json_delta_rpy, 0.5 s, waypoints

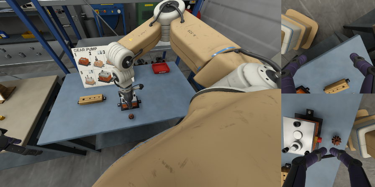R 331 -191 125, 0 -1 -100, -93 36 -1, 5, tips 0 -11 146, 0 11 147. L 401 234 192, 1 -2 -100, 86 50 0, 97, tips 0 57 146, 0 -56 146. Base. Head -41 52. Camera 74 -53 599, 46 -40 -79, -66 -75 0

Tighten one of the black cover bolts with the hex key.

{"right": {"position": {"x": 2.2, "y": 20.5, "z": -1.5}, "rotation": {"roll": 0.4, "pitch": -0.1, "yaw": -11.8}, "grip": 0.15, "thumb": {"thumb_x": 0.0, "thumb_y": 0.5, "thumb_z": 0.3}, "index": {"index_x": 0.0, "index_y": 14.0, "index_z": 4.0}}, "left": {"position": {"x": -0.1, "y": 0.4, "z": -0.1}, "thumb": {"thumb_x": 0.0, "thumb_y": -0.2, "thumb_z": 0.0}, "index": {"index_x": 0.0, "index_y": -0.1, "index_z": 0.0}}, "base": {"forward": 0.0, "left": 0.1, "turn_left": 0.0}, "head": {"pan": 0.1, "tilt": 0.0}}
